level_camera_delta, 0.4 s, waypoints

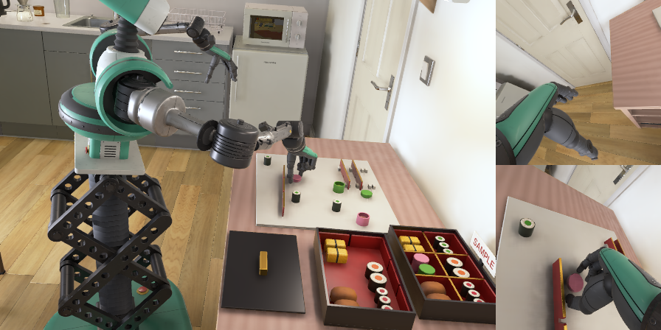R 202 664 1337, 0 100 0, 59 0 81, 29, tips 15 17 124, 15 77 125, 6 43 74, -10 40 66, -22 39 59. L -70 478 1763, 0 100 0, -88 0 -48, 96, tips 15 12 123, 21 -106 124, 4 -106 125, -13 -107 122, -28 -104 102. Base. Camera 689, 3 43 90, 100 -7 0

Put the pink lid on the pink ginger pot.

R500500500500500500490t500506501i500493500m500500500r500500500l500500500 L500500500 B500500500
